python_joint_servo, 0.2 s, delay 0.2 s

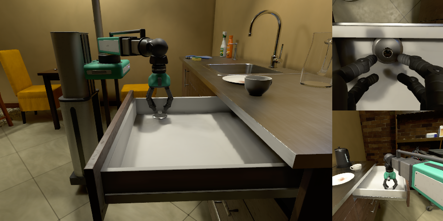R joints 58 71 71 0 -90 -60, 378 -528 56, 0 0 -100, 100 4 0, 32, tips 18 -24 147, 18 24 147, -18 24 147, -18 -24 147. Torso joints 740. Camera 382 -1330 332, 3 94 -35, 100 -3 -1
arm.servo_j([1.013, 0.071, 0.071, -0.003, -1.569, -1.049])
arm.gripper.move(0.032)
arm.move_thumb(0.018, -0.024, 0.147)
arm.move_index(0.018, 0.024, 0.147)
arm.move_middle(-0.018, 0.024, 0.147)
arm.move_ring(-0.018, -0.024, 0.147)
torso.move(0.740)

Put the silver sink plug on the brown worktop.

arm.gripper.move(0.031)
torso.move(0.728)
